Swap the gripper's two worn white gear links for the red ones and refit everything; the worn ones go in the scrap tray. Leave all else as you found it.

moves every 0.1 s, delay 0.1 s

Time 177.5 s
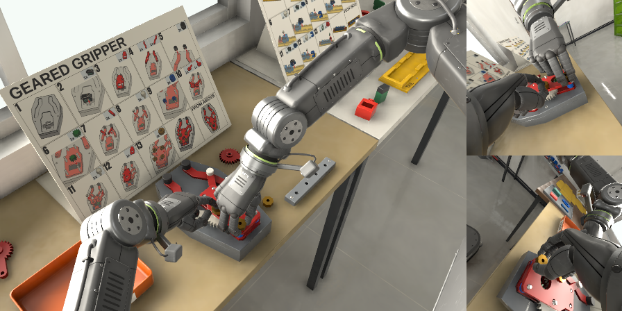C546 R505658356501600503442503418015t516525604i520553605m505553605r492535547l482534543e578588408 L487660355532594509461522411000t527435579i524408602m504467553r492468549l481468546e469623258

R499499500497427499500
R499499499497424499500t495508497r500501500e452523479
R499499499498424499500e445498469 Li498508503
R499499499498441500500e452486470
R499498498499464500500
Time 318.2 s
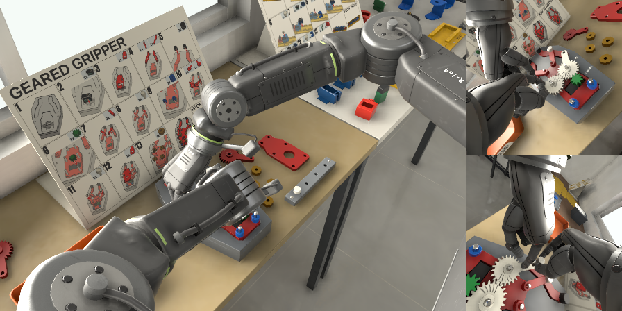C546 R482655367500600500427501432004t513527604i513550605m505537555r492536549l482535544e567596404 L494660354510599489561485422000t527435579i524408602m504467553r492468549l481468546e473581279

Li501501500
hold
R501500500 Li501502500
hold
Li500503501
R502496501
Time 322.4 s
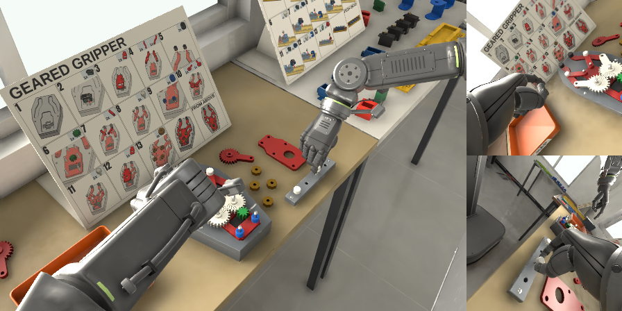C546 R547669401494599491439489422004t513527605i513550605m506537555r492535549l482535544e630603409 L476643347500600500562500421000t527435579i524408602m504467553r492468549l481468546e470574258

R501501498500515500500 L500499498
hold
Ri501494498
hold
hold
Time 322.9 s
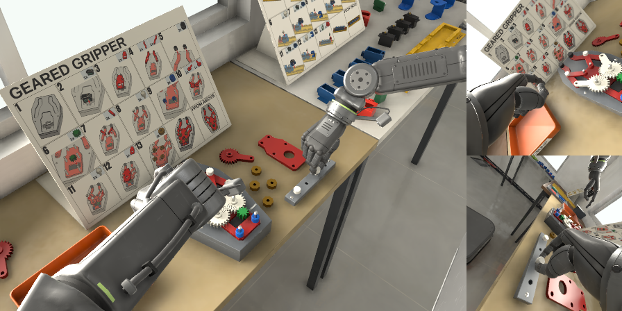C546 R547669401493599492427489432004t512527604i513551605m506537555r492535549l482535544e634603407 L476643346500600500562500421000t527435579i524408602m504467553r492468549l481468546e470574258

R500500499
R500501499
R500502499
hold
hold
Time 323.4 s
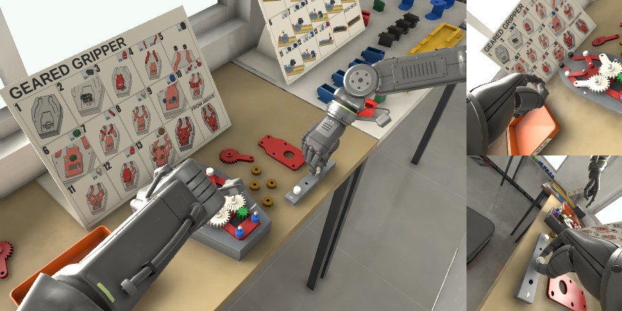C546 R547670401493599492427489432004t512527604i513550605m506537555r492535549l482535544e633603407 L476643346500600500562500421000t527435579i524408602m504467553r492468549l481468546e470574258

hold
hold
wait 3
R500499498
hold
hold
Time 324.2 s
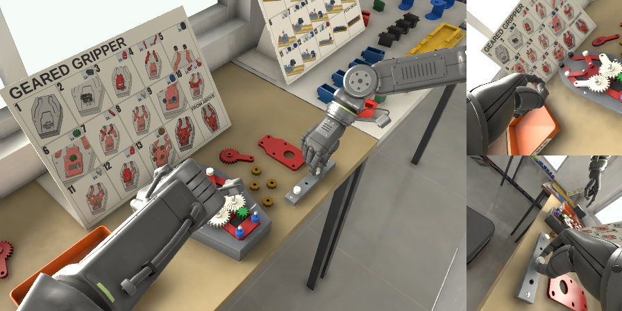C546 R547670401493599492427489432004t512527604i513550605m506537555r492535549l482535544e633603407 L476643346500600500562500421000t527435579i524408602m504467553r492468549l481468546e470574258

hold
Lt500501502m500500501
Lt499512513i498500501m500501510
R500499499 Lt495537525i497502502m500491534r500500501l500500501
Lt490559523i496504502m500465547r500500503l501499502
Lt489557512i497503502m501446538r500498505
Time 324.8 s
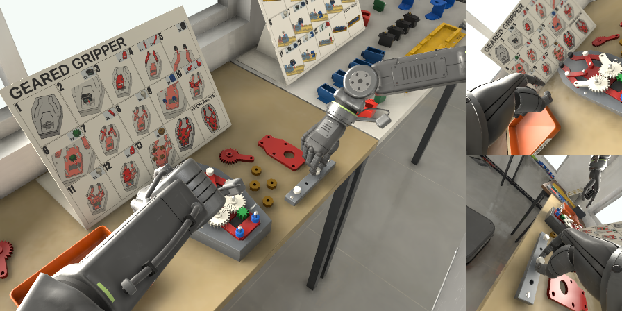C546 R547670401493599492427489432004t512527604i513550605m506537555r492535549l482535544e633603407 L476643346500600500562500421038t521479607i521411604m505448598r492468551l482468547e470574258

Lt490541500m501453517l501499503
Lt494522496
Lm500491499
Lr500500501
hold
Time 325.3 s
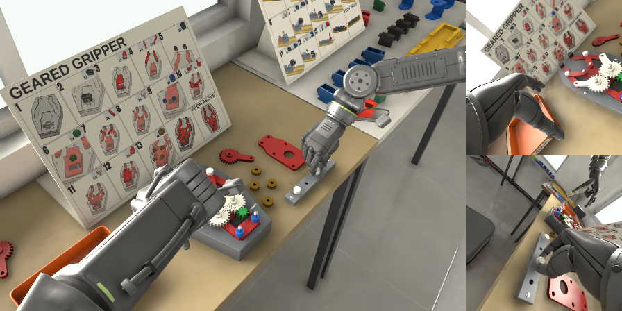C546 R547670401493599492427489432004t512527604i513550605m506537555r492535549l482535544e633603407 L476643346500600500562500421081t513510603i520411604m505411605r492467555l482467550e470574258

hold
Rt502506499i501495499
Ri501496499 Lt500496501i500503501m500501500
Rt500503499i500498499 Lt500489501i500509501m500507500
Rt499500500i499500500 Lt500484501i500514501m500512500
Rt499499500i499501500 Lt500487500i500512500m500512500
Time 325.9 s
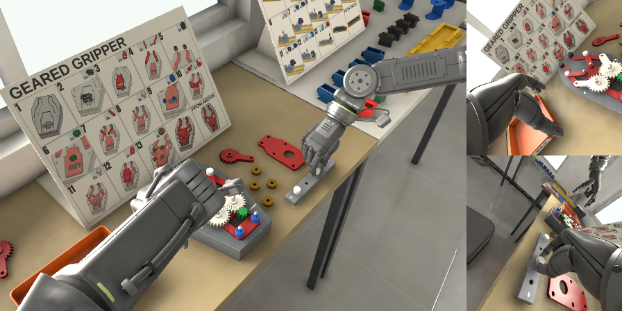C546 R547670401493599492427489432005t512527605i513551605m506537555r492535549l482535544e633603407 L476643346500600500562500421068t513500605i520421606m505417605r492467555l482467550e470574258

Rt500498500i500501500 Lt500488500i500510500m500512500
Rt500497500i500502500 Lt500487500i500511500m500512500
Rt500496500i500503500 Li500511500m500512500
Rt500497500i500503500m500500502r500500501l500500501 Lt500495500i500510500m500512500
Lt500497500m500505500
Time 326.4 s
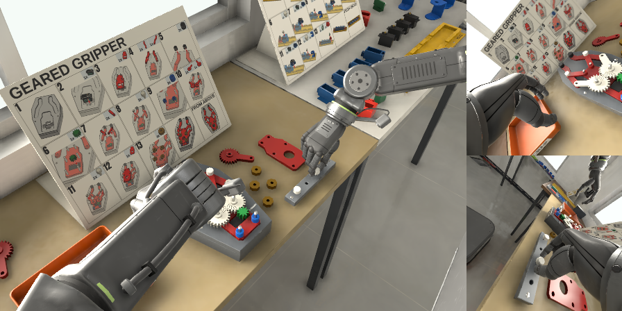C546 R547670401493599492427489432010t512523605i513555605m506537556r492535549l482535545e633603407 L476643346500600500562500421034t513484605i520438606m505437605r492467555l482467550e470574258

Lt500497500m500505500
Rl500499501 Lt500497500
Lt500491498i500506498m500506498r500500499
Rt501499500 Lt500499500i500500499m500501500r500499500
R500495499 L501500501500502500500i500499500
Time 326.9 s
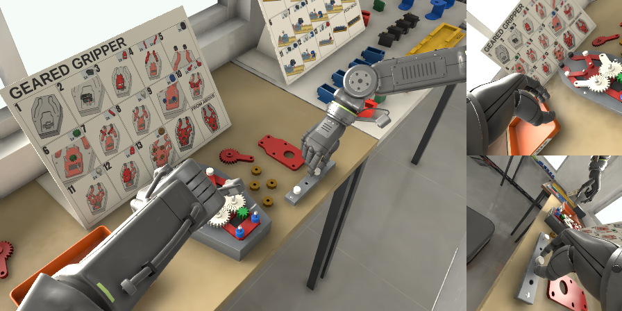C546 R547670401493599492427489432011t512522604i513556605m506537557r492535550l482534546e633603407 L476643346500600500562500421021t513477604i520444604m505443604r492466555l482467550e470574258

R500489499 L503502504500505500500r500500501
R497479500501502499500m500500501r500500501l500500501 L505504509500510500500m500499500e501501507
R491471502502504498500i500501500m500499503r500500502l501499502 L508506514500515500500e501503510
R484464505502507497500t500501500r500500503l501499502e493491503 L509508518501521500500e501505513
R478461508503509496500m500499503r500500502l500499502 L511510521501524500500
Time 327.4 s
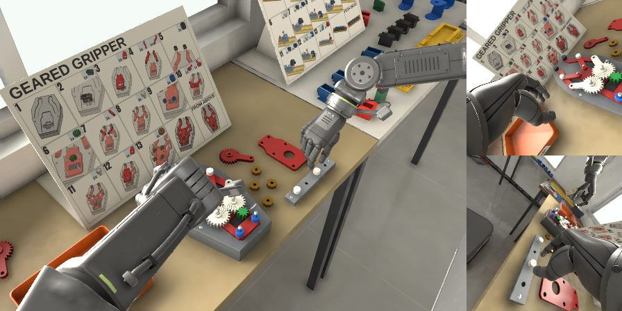C546 R545662402494600494425491435012t513522605i513556605m506536559r492535552l482533548e634602407 L478645351500600499550499413026t513480605i520441605m505442605r492466556l482467550e470575261

R472457510503512496500m500500502r500500502 L512512523501527500500
R467454512504513496500l500500501 L512514524501527500500
R468456511504512496500m500501501l500500501 L512514525501528500500
R473464509504510497500r500499501 L512515524501528500500
R483476505503507498500m500501501 L511514523501526500500
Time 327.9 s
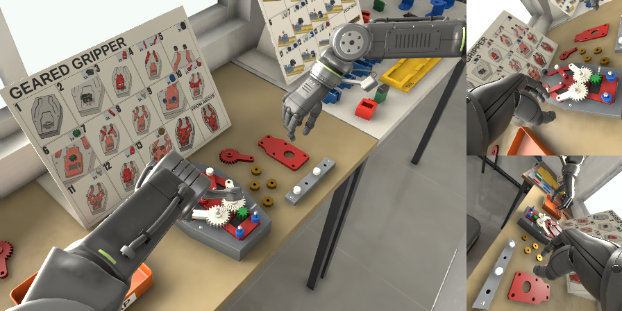C546 R533645407499600499415499447012t513522605i513557605m506536562r492535554l482532549e625597410 L482650361500600499514499401026t513480605i520441605m505441605r492466556l482467550e470580269

R491487502 L510513520501523500500
Rr500499501 L508512514501517500500
L505512507
L502509502
hold
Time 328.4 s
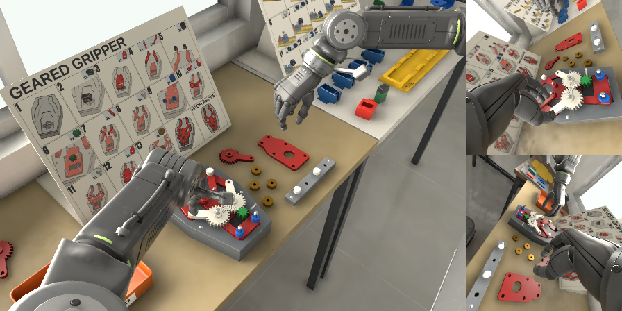C546 R531642408500600500413500450012t513522605i513557605m506537562r492533556l482532550e623596411 L485656367500600500492500400026t513480605i520441605m505441605r492466556l482467550e470586274

hold
hold
L501505499e501500503
L502510499
L502514500
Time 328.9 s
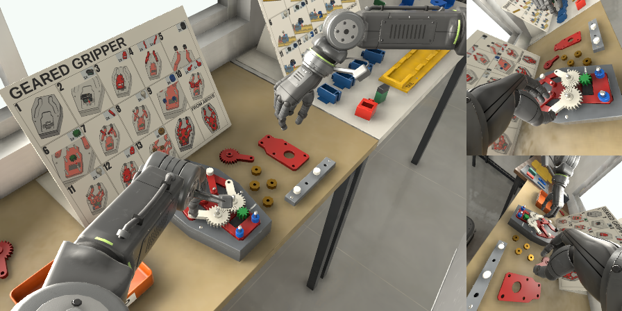C546 R531642408500600500413500450012t513522605i513557605m506537562r492533556l482532550e623596411 L485658367500600500492500400026t513480605i520441605m505441605r492466556l482467550e470586275

L501515499500501500500
L501514499
L501512499
L500508499
hold
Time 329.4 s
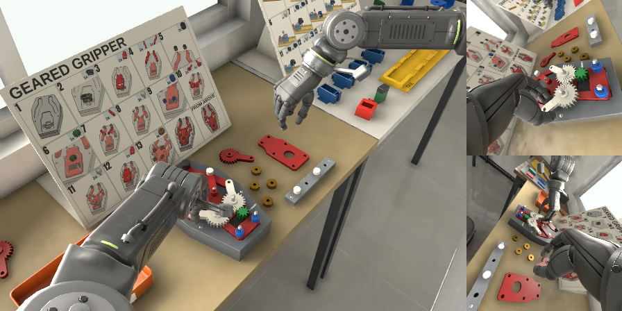C546 R531642408500600500413500450012t513522605i513557605m506537562r492533556l482532550e623596411 L485663367500600500491500400025t513480605i519443605m505442605r492466556l482467550e470589276

L500502499
hold
Li501497501
hold
Lt500494500i500504500m500504501
Li500505500
Li500506500m500504500
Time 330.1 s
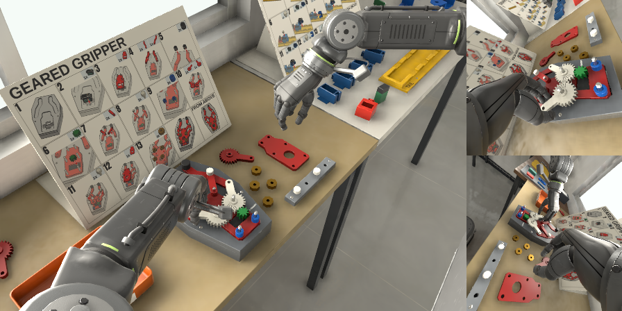C546 R531642408500600500413500450012t513522605i513557605m506537562r492533556l482532550e623596411 L485663367500600500491500400018t513476605i520446605m505446605r492466556l482467550e470590276

Lt500495500i500505500m500505500
Lt500499500i500501500m500501500
Lt500494498i499503499m500503499r500500499
Lt501490497i499505498m500504498r500500497l500500498
Lt501489497i499506498m500505498
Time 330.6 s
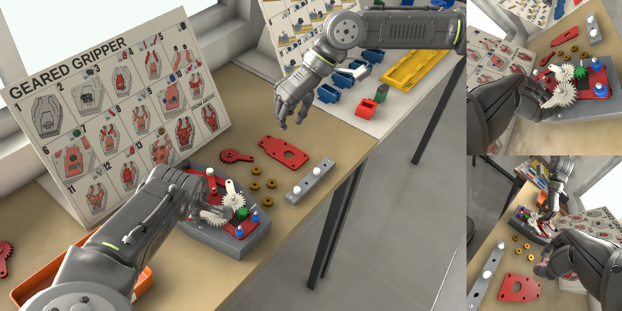C546 R531642408500600500413500450012t513522605i513557605m506537562r492533556l482532550e623596411 L485663367500600500491500400012t513473604i520449605m505448605r492466555l482467549e470590276

Lt501491497r500500497l501500498
Ll501500498
Lt501491497m500505498r500500498
Lr500500498l500500498
hold
Lt501490497r500500498l500500498
Li499506498r500500498
Lm499506498l500499499
Lr500499499l500499499
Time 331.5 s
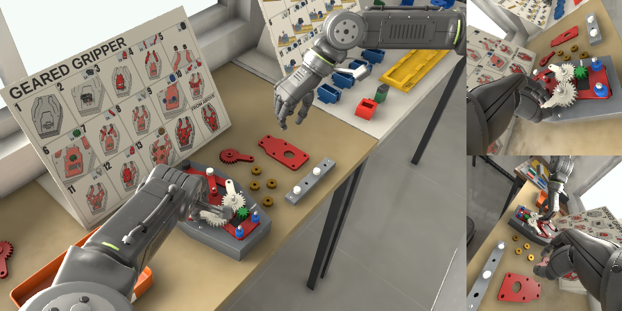C546 R531642408500600500413500450012t513522605i513557605m506537562r492533556l482532550e623596411 L485663367500600500491500400011t513472604i520449605m506449605r492467549l482467544e470590276

hold
hold
L500497499t501489497r499499499l500499499
L500495499
L500492499
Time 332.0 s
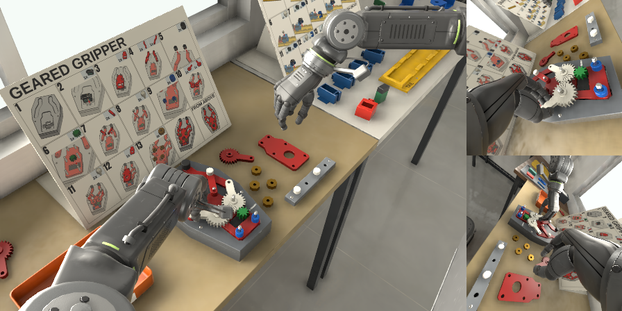C546 R531642408500600500413500450012t513522605i513557605m506537562r492533556l482532550e623596411 L485662367500600500491500400011t513472604i520449605m505449605r491465548l482465543e470590276

L501490498
L501488498r500499499
L501486498
L501484499
L500484499
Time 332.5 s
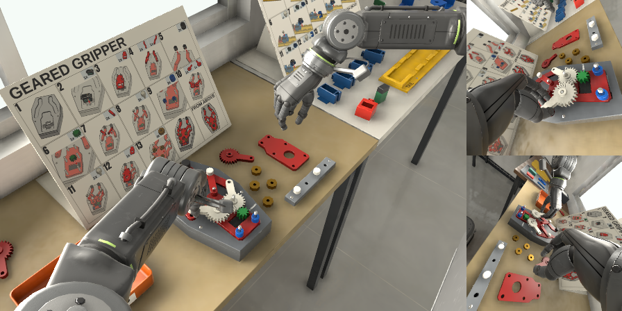C546 R531642408500600500413500450012t513522605i513557605m506537562r492533556l482532550e623596411 L485658367500600500491500400011t513472604i520449605m505449605r491464547l482465543e470587275

L500483499
L500484499e501491497
hold
L501494498
hold
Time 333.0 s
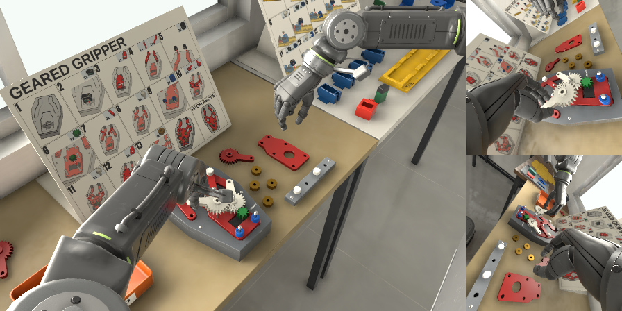C546 R531642408500600500413500450012t513522605i513557605m506537562r492533556l482532550e623596411 L485653367500600500491500400011t513472604i520449605m505449605r491464547l482465543e471584274

hold
L500499499
hold
L497498496501498500500
L492498491501494500500
L484497484500489500500
L477496478500484500500
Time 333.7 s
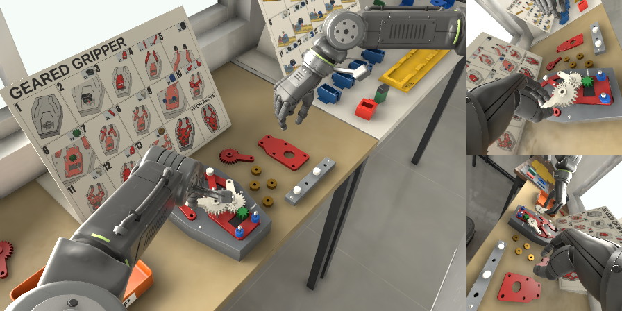C546 R531642408500600500413500450012t513522605i513557605m506537562r492533556l482532550e623596411 L482652364500600500498500400011t513472604i520449605m505449605r491464547l482465543e470583272

L472498473500481500500
L468500470500479500500e496493474
L466503468500478500500e497493474
L465505467500477500500e496499473
L462508464500475500500e496502472
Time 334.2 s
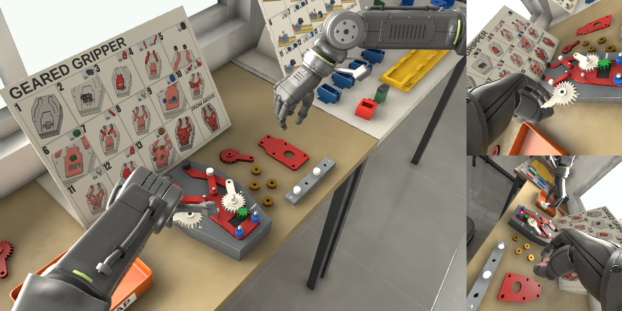C546 R531642408500600500413500450012t513522605i513557605m506537562r492533556l482532550e623596411 L471653354500600501524501403011t513472604i520449605m505449605r491464547l482465543e469580261

L457512460500472500500
L454515457500469500500
L451517455500467500500
L455520458499468500500
L462523465499471501500
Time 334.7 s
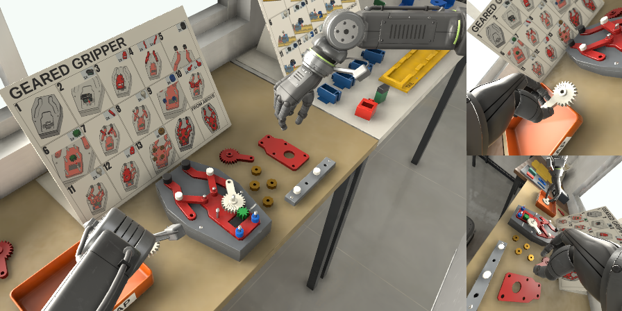C546 R531642408500600500413500450012t513522605i513557605m506537562r492533556l482532550e623596411 L451660336501600501565500424011t513472604i520449605m505449605r491464547l482465543e467585248

L474526475499477501500t500489497r500499500e496525491
L485528486500484501500e496525499
L494528494e497522504
L499525498e498517506
L501519499e499511506
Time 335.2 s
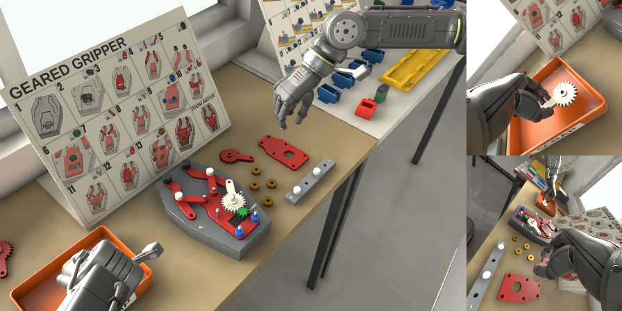C546 R531642408500600500413500450012t513522605i513557605m506537562r492533556l482532550e623596411 L446670331500600501577500437011t512472604i520449605m505449605r492464547l482465543e466594247

L501511499
hold
hold
hold
hold
Lt500494498i500503499m500503498
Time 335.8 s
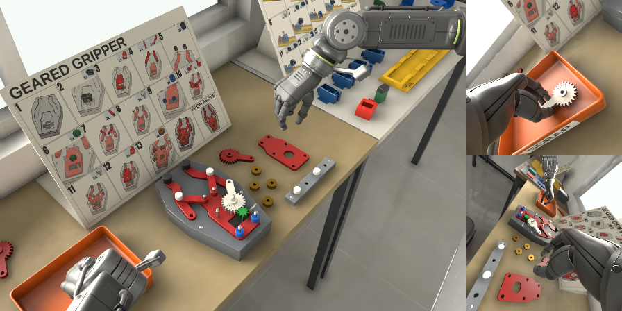C546 R531642408500600500413500450012t513522605i513557605m506537562r492533556l482532550e623596411 L446673331500600501577501437011t512472604i520449605m505449605r492464547l482465543e466595247

Lt501500500i500501500m500501500
Lt500501500i500499500m500499500
Lt500501500i500498500m500498500
Lt500502500i500497500m500498500
Lt500503500i500497500m500497500
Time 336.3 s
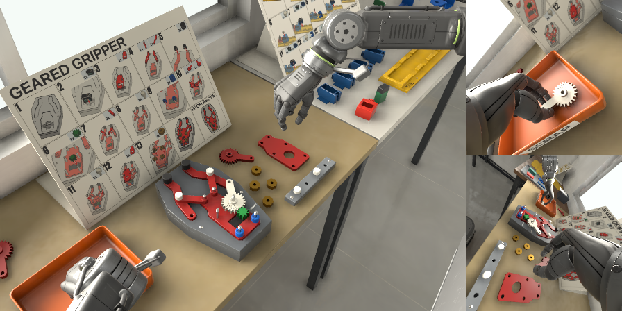C546 R531642408500600500413500450012t513522605i513557605m506537562r492533556l482532550e623596411 L446673331500600501577501437016t512475605i520446605m505447605r492464547l482465543e466595247

Lt500507500i500495500m500495500r500502502l500500502
Lt500507500r500501503l500501502
Lt500506500m500497500r500502506l500502505
Lt500502500r500500504l500501503
L500496499t500499500r500500502
